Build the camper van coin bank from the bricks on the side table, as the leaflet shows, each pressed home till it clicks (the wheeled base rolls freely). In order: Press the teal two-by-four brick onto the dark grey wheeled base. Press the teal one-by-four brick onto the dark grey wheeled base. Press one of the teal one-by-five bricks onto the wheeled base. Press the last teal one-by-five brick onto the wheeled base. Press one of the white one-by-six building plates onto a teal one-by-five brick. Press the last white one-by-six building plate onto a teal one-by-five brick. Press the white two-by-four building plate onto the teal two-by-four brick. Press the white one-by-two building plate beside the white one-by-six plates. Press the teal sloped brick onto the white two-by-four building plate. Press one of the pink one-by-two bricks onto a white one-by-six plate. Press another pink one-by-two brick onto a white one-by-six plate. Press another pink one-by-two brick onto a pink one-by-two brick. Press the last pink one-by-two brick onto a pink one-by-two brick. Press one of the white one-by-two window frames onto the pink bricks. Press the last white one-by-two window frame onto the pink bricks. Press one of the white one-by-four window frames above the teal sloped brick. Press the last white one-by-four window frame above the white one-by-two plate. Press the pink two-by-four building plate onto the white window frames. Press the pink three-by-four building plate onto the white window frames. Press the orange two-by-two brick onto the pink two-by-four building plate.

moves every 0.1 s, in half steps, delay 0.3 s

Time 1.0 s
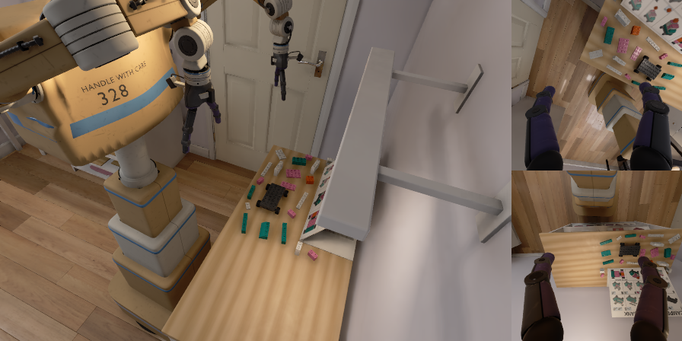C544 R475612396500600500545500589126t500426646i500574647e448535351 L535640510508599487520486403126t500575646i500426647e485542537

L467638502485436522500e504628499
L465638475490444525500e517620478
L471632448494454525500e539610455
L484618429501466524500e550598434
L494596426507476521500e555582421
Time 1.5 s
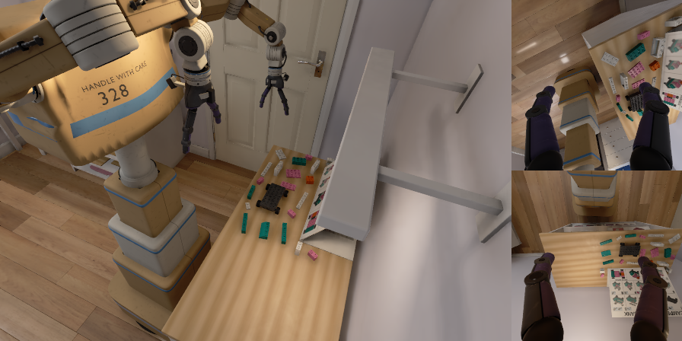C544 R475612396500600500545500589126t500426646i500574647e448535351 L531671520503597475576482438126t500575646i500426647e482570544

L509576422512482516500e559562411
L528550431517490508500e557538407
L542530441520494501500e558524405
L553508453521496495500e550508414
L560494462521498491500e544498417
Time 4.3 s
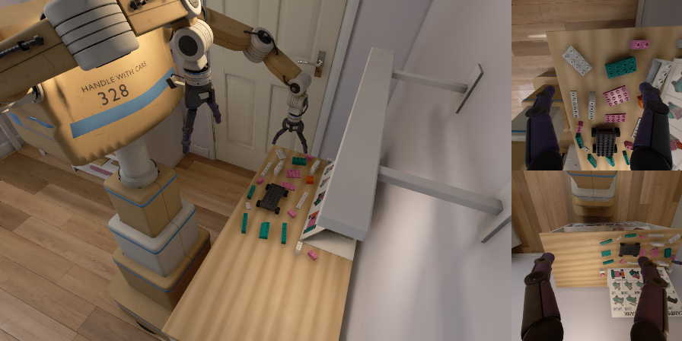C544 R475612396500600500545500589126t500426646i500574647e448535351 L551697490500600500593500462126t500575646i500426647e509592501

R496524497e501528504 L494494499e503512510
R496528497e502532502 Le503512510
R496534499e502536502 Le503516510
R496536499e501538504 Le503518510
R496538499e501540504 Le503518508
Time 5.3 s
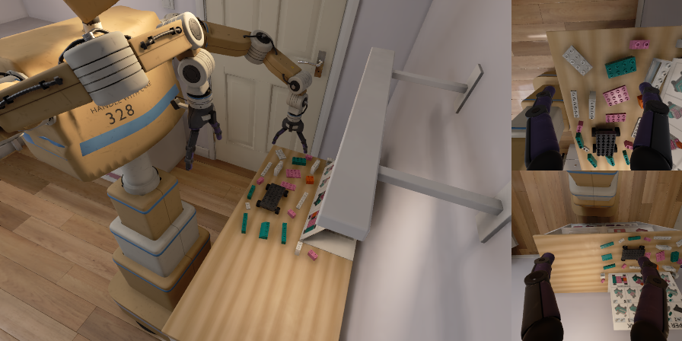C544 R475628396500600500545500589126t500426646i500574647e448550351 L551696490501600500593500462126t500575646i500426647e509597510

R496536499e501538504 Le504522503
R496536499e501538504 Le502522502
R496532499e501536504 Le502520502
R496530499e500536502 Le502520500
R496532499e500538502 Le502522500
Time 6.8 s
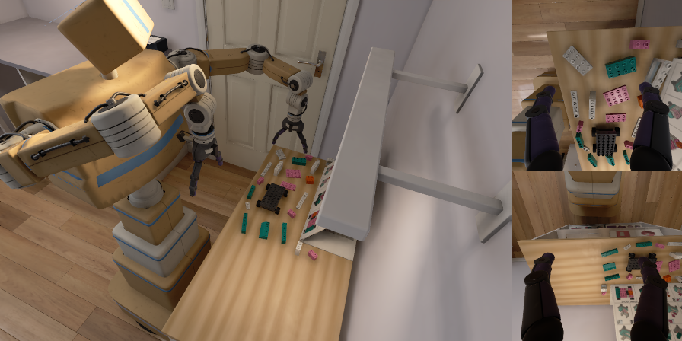C544 R475653396500600500545500589126t500426646i500574647e448576350 L551696490500600500593500462126t500575646i500426647e508611517

R496498497 L504502499t500488500i500512500
L514504498500498500500
L527510498500492500500t500489500i500511500e519500464
L539514497500484500500t500493499i500510499e523498449
L547516496500474500500t500494500i500511500e525504433
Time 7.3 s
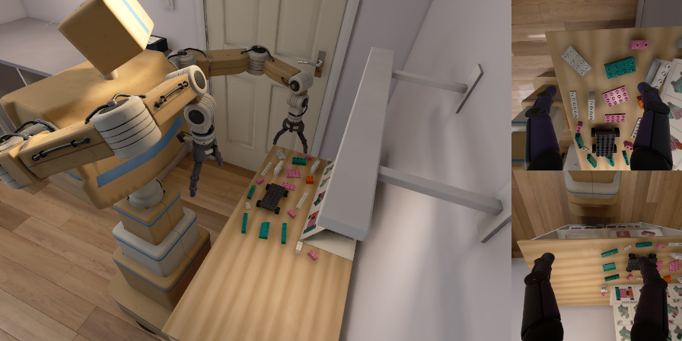C544 R474654396500600500545500589126t500426646i500574647e449576350 L552697490500600500593500462120t500568647i500432647e509611516

L547516496500468498500t500494500i500511500e529514425
L535512497502472498500t500494500i500505500
L518508499502482498500t500493500i500504500
L504504499500492498500t500499500i500504500
Lt500492501i500521499
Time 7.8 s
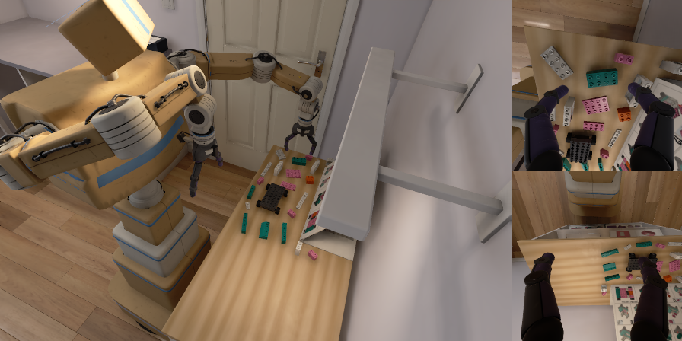C544 R475654396500600500545500589126t500426646i500574647e448576350 L563702489499600499598501481091t500556646i500448647e514612503

L494496499t500498500i500501500
R496498499 Li500499500
Lt500501499i500491500
Li500495500
hold
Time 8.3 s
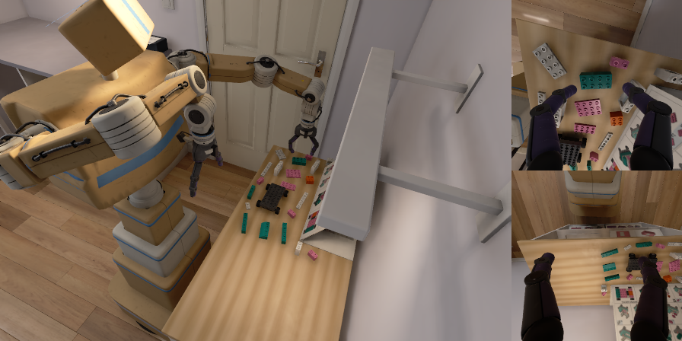C544 R474654396500600500545500589126t500426646i500574647e448576350 L565703489500600500599500487073t500549647i500459647e516614498

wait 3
L492506497
L491520495
L491538491
L491548491
L493542495
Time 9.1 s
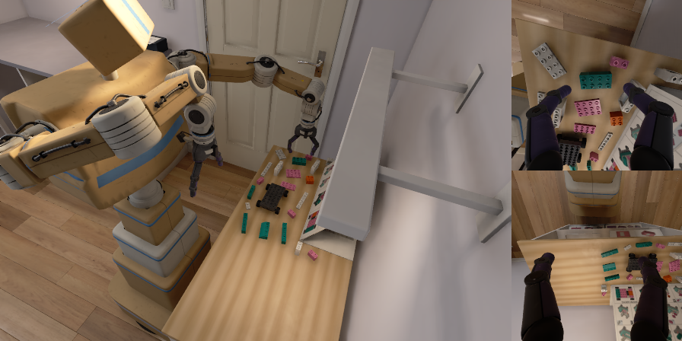C544 R474654396500600500545500589126t500426646i500574647e448576350 L565704489500600500599500487081t500549646i500452647e516614498

L494528499
L494512499
hold
hold
hold
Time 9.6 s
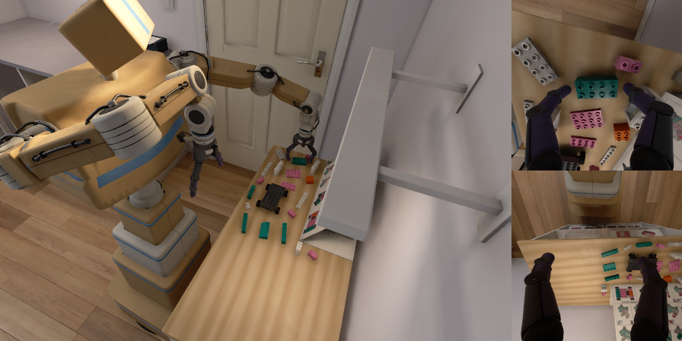C544 R475654396500600500545500589126t500426646i500574647e448576350 L565714488499600500599500487081t500549646i500452647e515621493

R495498495 Lt500494500i500504500
R493498493e496492497 L494492499
R492498487e493486491 L494484499i500504500
R488496482e492486485 L492472497t500497500i500505500
R485498476e489486478 L488460486t500496500i500505500
R482498471e485482476 L483454473t500496500i500505500
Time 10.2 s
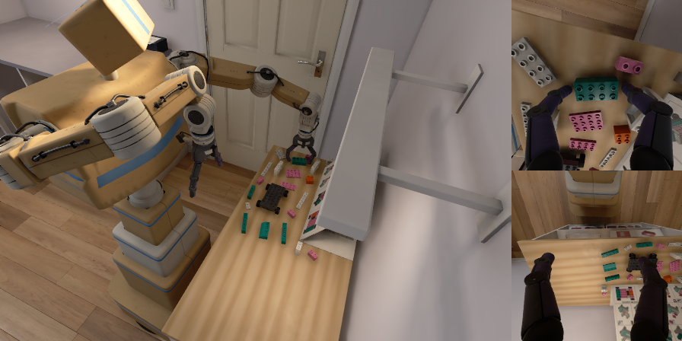C544 R474654395499600500545501589126t500426646i500574647e448576350 L565715488500600500599500487075t500545646i500454647e515621493

R480498467e484480471 L475462448500502500500t500495500i500505500
R479496463e482478467 L468476425500506500500t500495500i500505500
R477498459e478478467 L462486408500508500500t500495500i500505500e508488473
R476498456e477478464 L457488399500510500500t500495500i500505500e511484463
R474498454e479486463 L453488399500510500500t500495500i500505500e510486455
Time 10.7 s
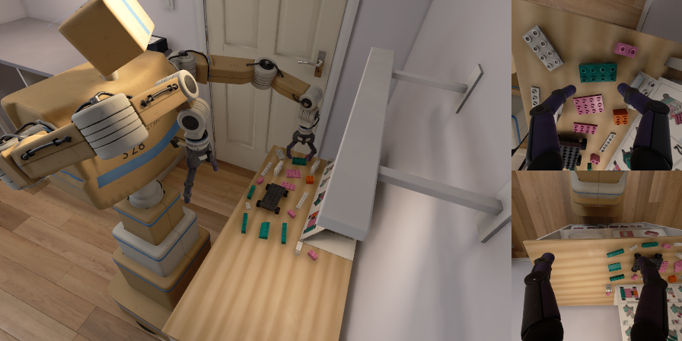C544 R471654389500600500545500589126t500426646i500574647e445571343 L563706482500600500599500486063t500540646i500460647e515616498

R474496456 L453488401500512502500t500495500i500505500e507492448
R474498456 L449490404500514502500t500495500i500505500e508490445
R476498456 L444490407500516500500t500495500i500505500e505488446
R476498458 L438488409498516500500t500495500i500506500e505486446
R477496460 L435488412498514502500t500495500i500506500e502488444
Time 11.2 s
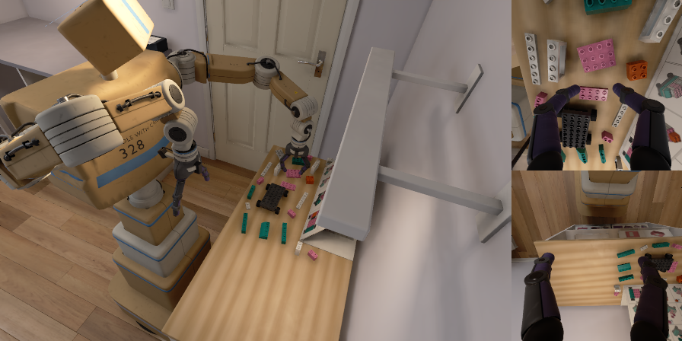C544 R465654377500600500545500589126t500426646i500574647e439566333 L552704456500600501597500477048t500532646i500467647e517612490

R481498465 L433490412500512502500t500495500i500506500e497494437
R482498469 L433492414500512500500t500495500i500506500e495500435
R485498474 L440496425500510500500t500495500i500506500e492500438
R487498480 L450500439t500495500i500506499e490492444
R490498486 L464506457500504500500t500496500i500506499
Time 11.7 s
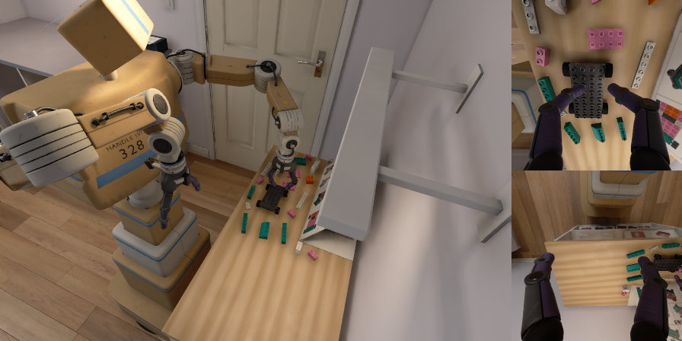C544 R460653367500600500545500589126t500426646i500574647e433566323 L537702432500600500594500465033t500524646i500475647e518609476

R493498493 L479508477t500496500i500506500
L491506493t500496500
Lt500496500i500504500
Lt500496500i500505500
Lt500496500i500505500
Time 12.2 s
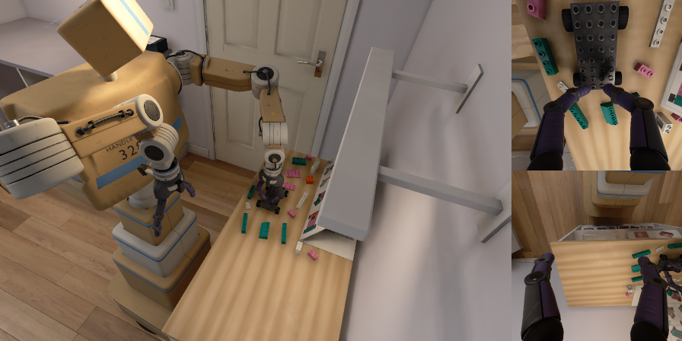C544 R458654362500600500545500589126t500426646i500574647e430567319 L526703418501600501592500460018t500518646i500483646e516609464

Lt500495500i500505500
R498498500 Lt500495500i500505500
L500498502t500495500i500505500
Lt500495500i500505500
L500498502t500497499i500506498
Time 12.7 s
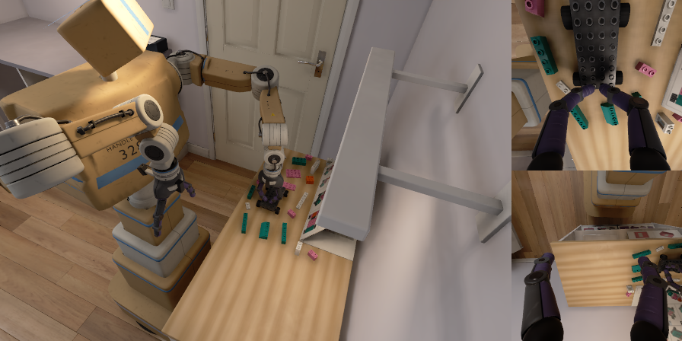C544 R458654362500600500545500589126t500426646i500574647e430567319 L526704418500600501592500460005t500511646i500490647e516609464

Lt500487494i500519490
Lt500478487i500533479
Lt500472482i500540470
hold
hold
hold
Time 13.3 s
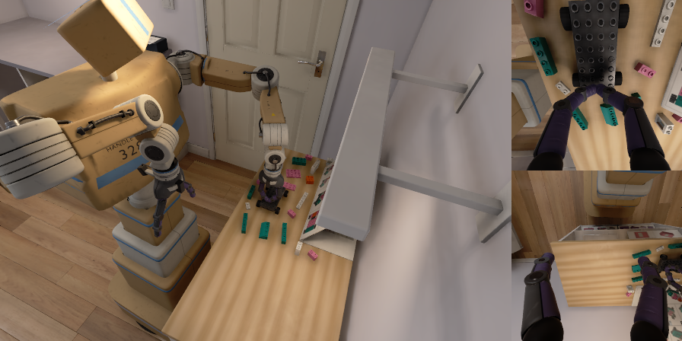C544 R458654362500600500545500589126t500426646i500574647e430567319 L526704418500600501592500460000t500505645i500495646e516609464

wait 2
L498486502t500478486i500535475
L499474504t500500497i500510492
L502462512t500525502i500473501
L511460524t500539502i500458501
L524470546500498502500i500457502
L535486569500494502500t500524499
L543498585500492500500
L548504591500492500500
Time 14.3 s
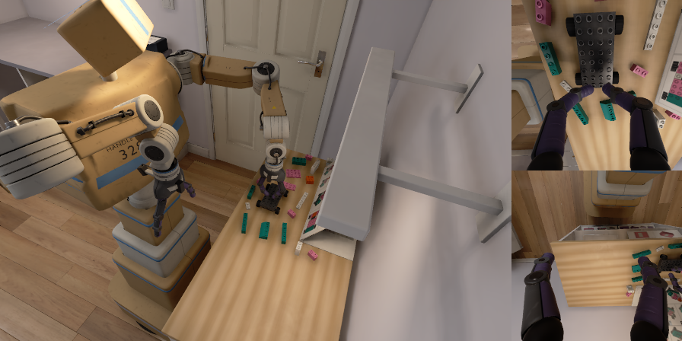C544 R458654362500600500545500589126t500426646i500574647e430567319 L528697420501600500592500460030t500525647i500479647e517605467

L549504596500490500500
L548504593500488500500
L548502593500486500500
L550502594500484498500
L550502594500484498500e495498538
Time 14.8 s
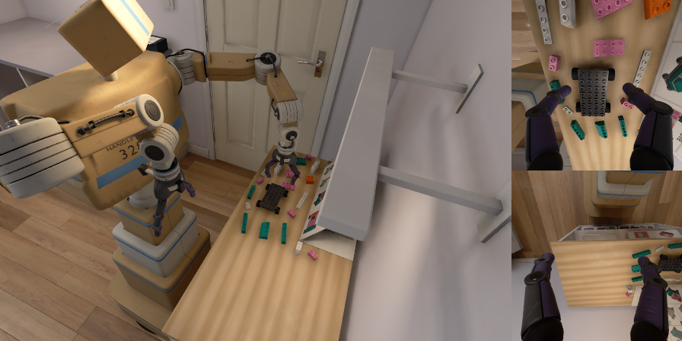C544 R458654362500600500545500589126t500426646i500574647e430567318 L540697442500600500594500466080t500549646i500452646e518604485

L548502593500486500500
L550502594502488500500
L548506591502488498500
L543506583500490498500
L535508569500494498500
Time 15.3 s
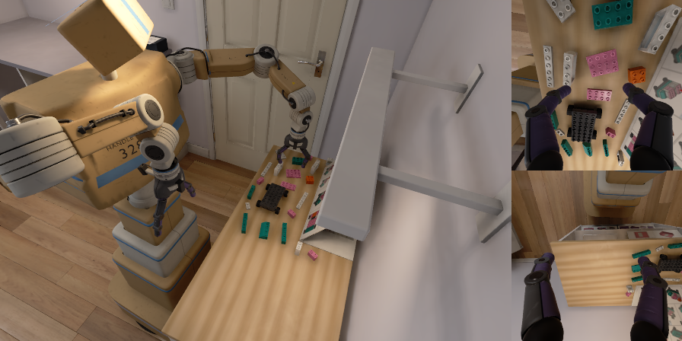C544 R458654362500600500545500589126t500426646i500574647e430566318 L553698467499600499598501479081t500549646i500452646e516604498

L522510545
L511512524502498498500
L503506508
hold
hold
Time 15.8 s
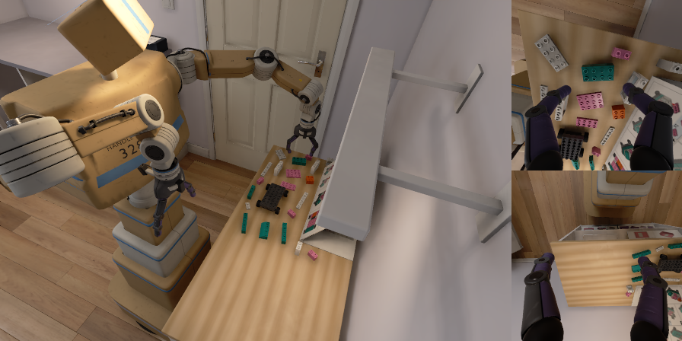C544 R458654362500600500545500589126t500426646i500574647e430566318 L564701487499600499599501486081t500549646i500452646e516608499

hold
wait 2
L494496499
L492496497
hold
hold
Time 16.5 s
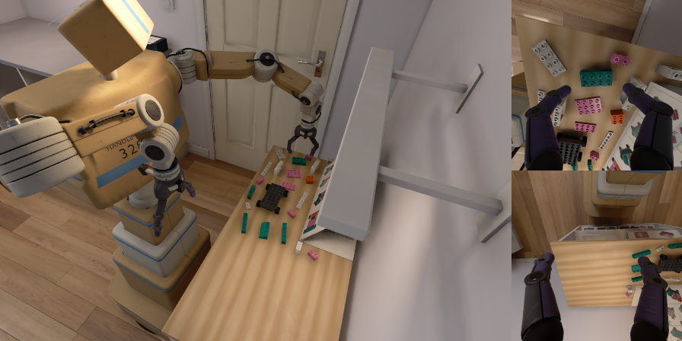C544 R458654362499600500545500589126t500426646i500574647e430566318 L565703488500600500599500486081t500549646i500452646e516609498

hold
L496506499
L496520499
L496538499
L496548499
L496542499
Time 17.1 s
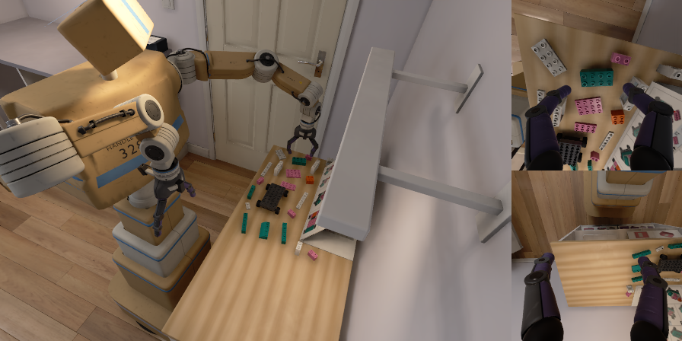C544 R458654362500600500545500589126t500426646i500574647e430566318 L565704488500600500599500486081t500549646i500452646e516609498

L496528499
L496512497
hold
hold
hold
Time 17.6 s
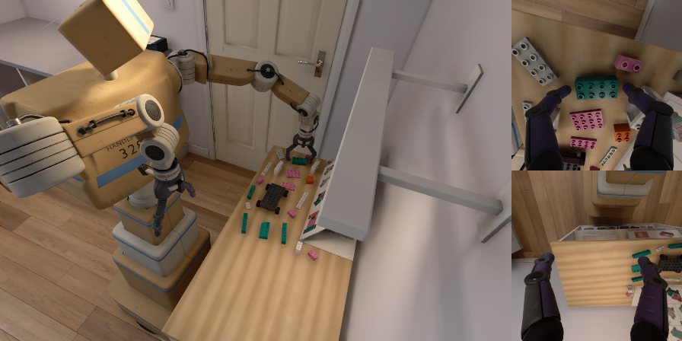C544 R458654362499600500545500589126t500426646i500574647e430566318 L565715488499600500599501486081t500549646i500452646e516617494

hold
hold
L496494501
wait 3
Lt500494500i500506500
hold
hold
Lt500496500i500505500
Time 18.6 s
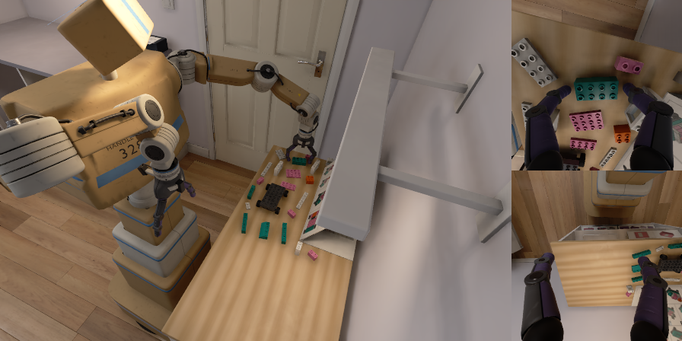C544 R458654362499600500545500589126t500426646i500574647e430566318 L565715488500600500599500486081t500549646i500452646e516618494

Lt500496500i500505500
Lt500496500i500505500
Lt500495500i500505500
Lt500495500i500505500
Li500508499
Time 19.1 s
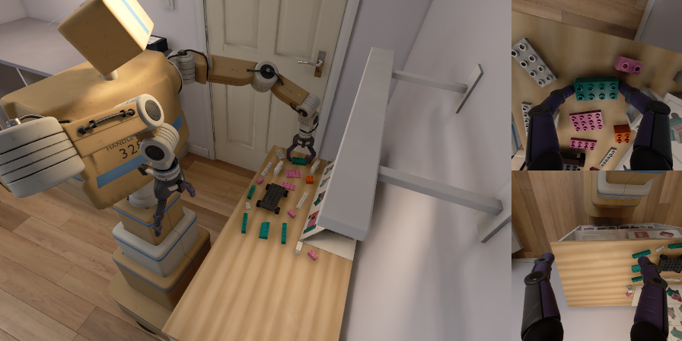C544 R458654362499600500545500589126t500426646i500574647e430566318 L565715488500600500599500486066t500541646i500459646e516618494

Lt500483497i500525495
Lt500472492i500541486
Lt500468490i500545483
L496490499t500467489i500546482
L496480499
L493466493t500468490
L489454480
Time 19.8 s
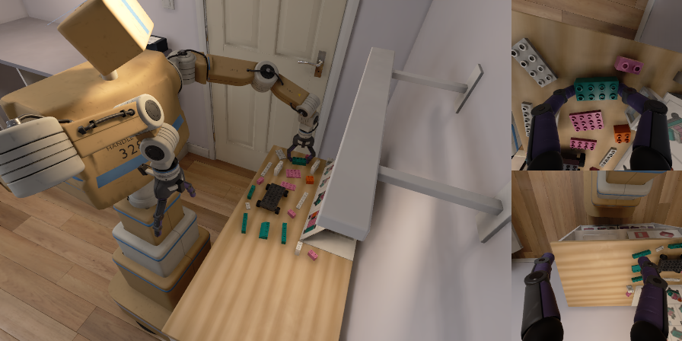C544 R458654362499600500545500589126t500426646i500574647e430566318 L565715488500600500599500486057t500537646i500463646e516618494

L481454459500502498500
L471468433500504500500
L463482414500506500500
L461488404500508500500
L459488401500510500500
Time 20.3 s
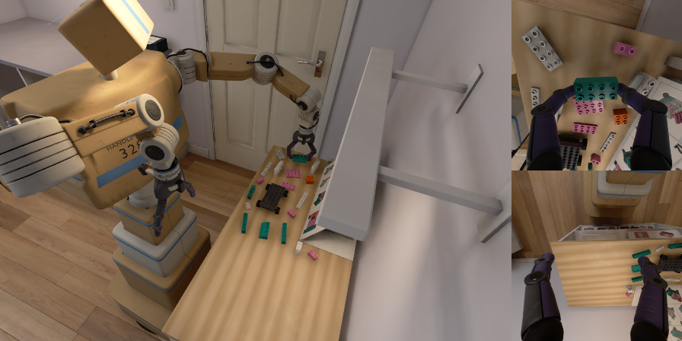C544 R458654362499600500545500589126t500426646i500574647e430566318 L563706482501600500599499486057t500536646i500463646e516611498

L453488399500512502500e509492449
L451490402500514502500
L447490404500514502500
L442488405498514500500
L438488411498514500500
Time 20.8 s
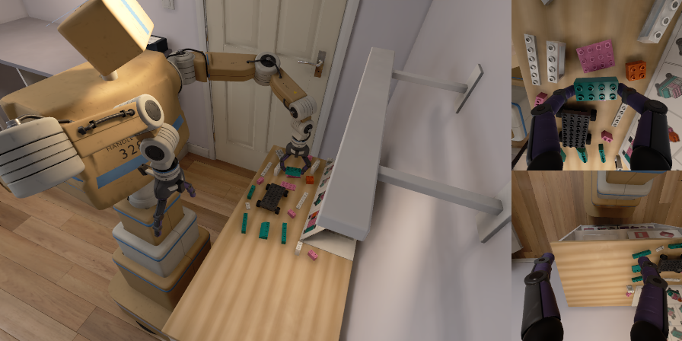C544 R458654362499600500545501589126t500426646i500574647e430567318 L553704457500600500597500477057t500536646i500463646e517609491

L435490414500514500500
L431490414500512502500
L435494418500510502500
L441498427500508502500
L455504445500506500500
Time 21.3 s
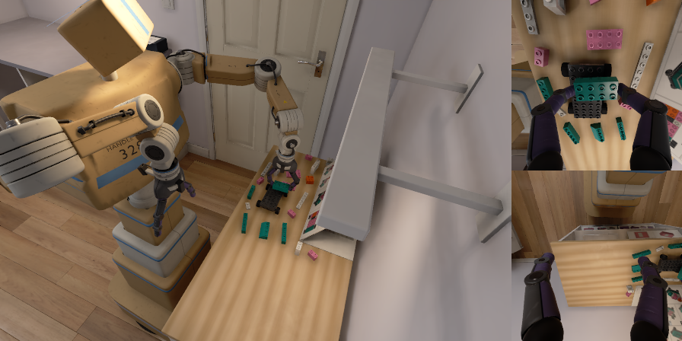C544 R458654362499600500545500589126t500426646i500574647e430567319 L537702432501600500594499465057t500536646i500463646e518608478

L474508468
L488508486
hold
hold
hold
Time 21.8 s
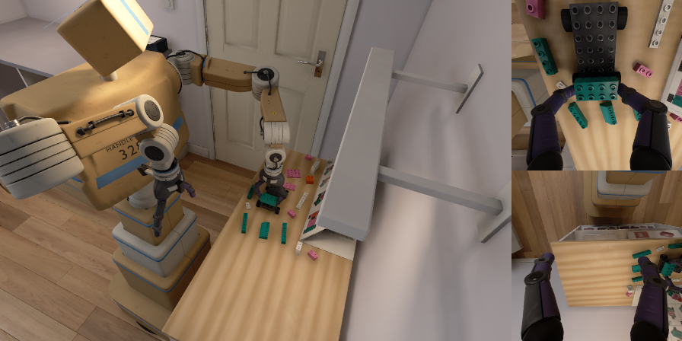C544 R458654362500600500545500589126t500426646i500574647e430567319 L526703418500600500592500460057t500536646i500463646e516610465

hold
hold
L498498502
L500498502
hold
L498498502
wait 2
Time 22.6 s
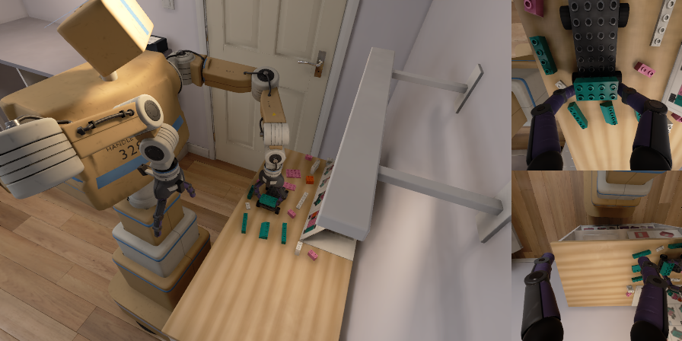C544 R458654362500600500545500589126t500426646i500574647e430567319 L526704418500600500592500460057t500536646i500463646e516610465

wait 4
L500502502500502500500
L500506502
L498508502500502502500
L498508500
L498512500
L498516502
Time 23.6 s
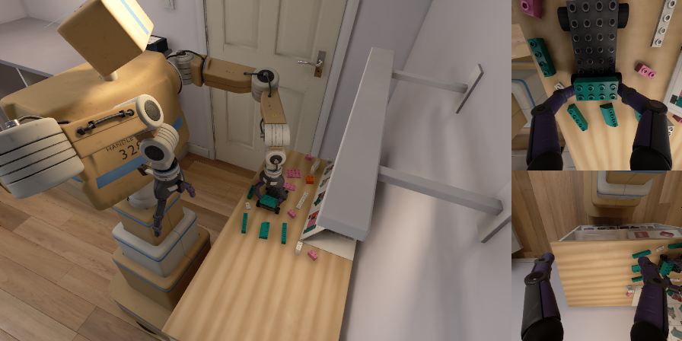C544 R458654362500600500545500589126t500426646i500574647e430567319 L527705418500600500591500459057t500536646i500463646e516611465

L498520502
L497526504
L497524504
hold
L497502504
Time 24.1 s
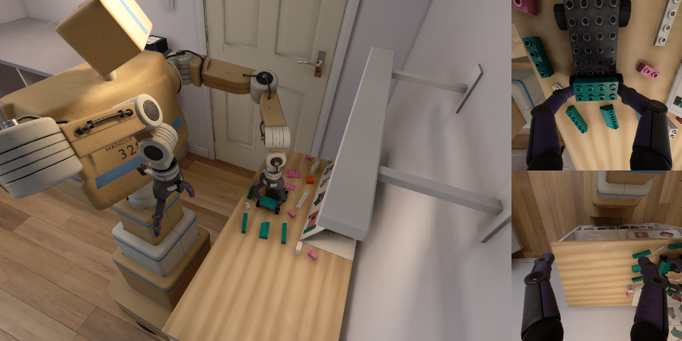C544 R457654362500600500545500589126t500426646i500574647e430567319 L527707418499600499591500459057t500536645i500463646e516613464

L497494504
L498494502
hold
hold
hold
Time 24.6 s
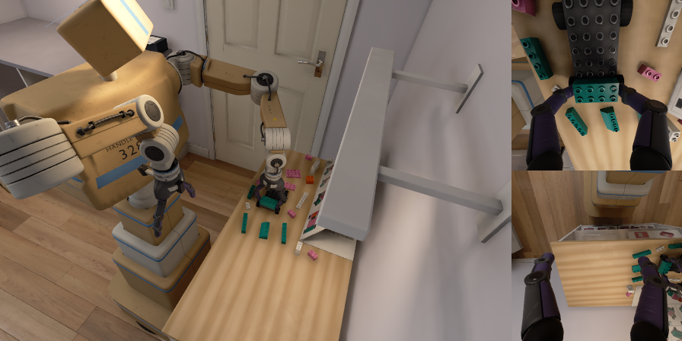C544 R458654362499600500545500589126t500426646i500574647e430567319 L527708418499600500591501459057t500536645i500463646e516613464

hold
L498496502
hold
Lt500484497i500525495
Lt500501500i500501500
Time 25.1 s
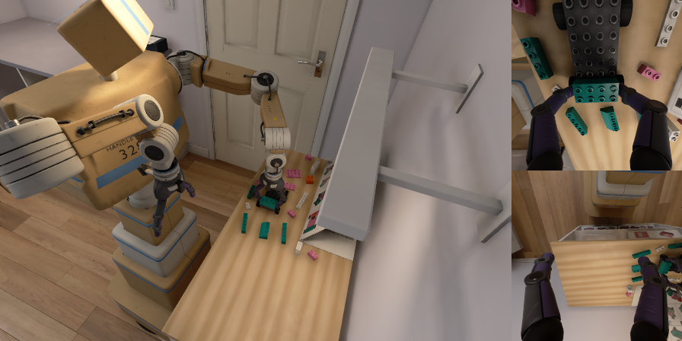C544 R458654362500600500545500589126t500426646i500574647e430567319 L527708418499600500591501459057t500536645i500463646e516613464

Lt500502500i500498500
Lt500504500i500496500
Lt500508500i500492500
Lt500509500i500492500
Lt500505500i500496500
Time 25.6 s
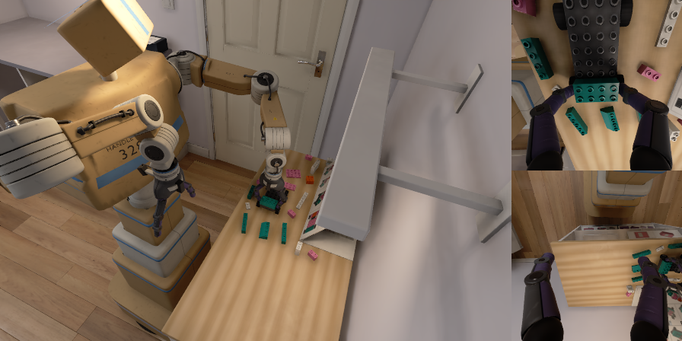C544 R458654362500600500545500589126t500426646i500574647e430567319 L527708418499600500591501459062t500539646i500461646e516613464

hold
L498492502
L498482502e501484494
L496464501
L494446503
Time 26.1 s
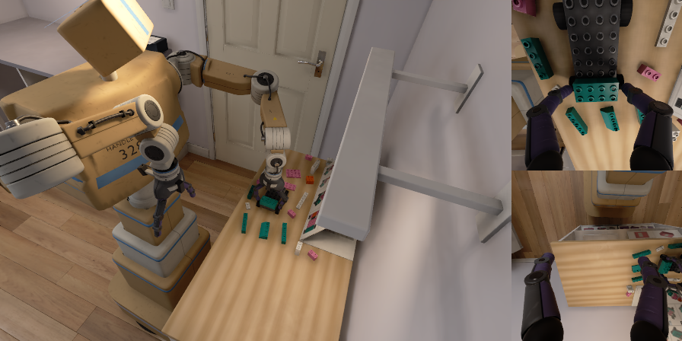C544 R458654362500600500545500589126t500426646i500574647e430567319 L527708418499600500591501459076t500546646i500454647e516613464

L486444512500498500500e506456513
L476458525500496500500e507462525
L462484541500492500500
L450510556502488500500
L443524563502488500500
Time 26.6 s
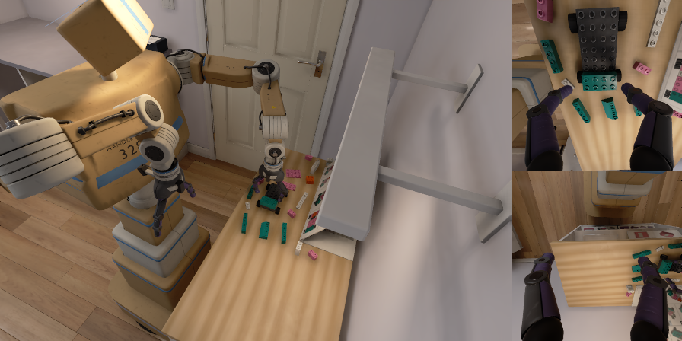C544 R458654362499600500545500589126t500426646i500574647e430566319 L525697420500600499591500459076t500546646i500454647e516605467

L446524557500490500500
L453518548500492500500
L467512532500494502500
L483504518
L491500507502498500500
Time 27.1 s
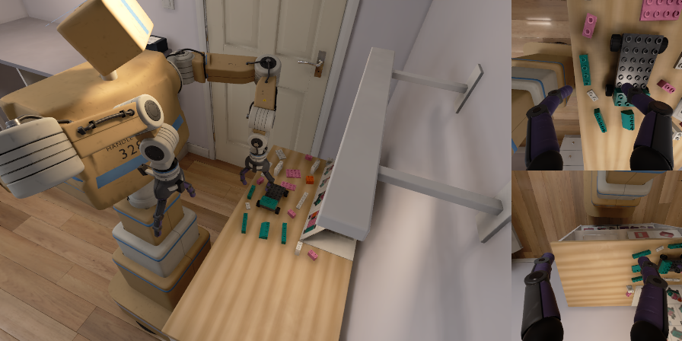C544 R458654362499600500545500589126t500426646i500574647e430566318 L513701434501600500595499468076t500546646i500454647e518606480

hold
hold
hold
L498498500t500487500i500512500
L500500500
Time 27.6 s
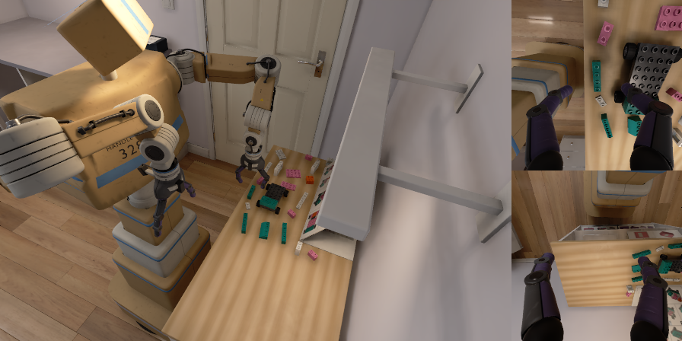C544 R458654362499600500545500589126t500426646i500574647e430566318 L510702437500600500596500471076t500546646i500454647e518608483

Lt500488500i500512500
L498500502t500489500i500512500
L498502502t500489500i500512500
L498506502t500489500i500512500
L498510500t500496499i500506498
L498516500t500487496i500520493
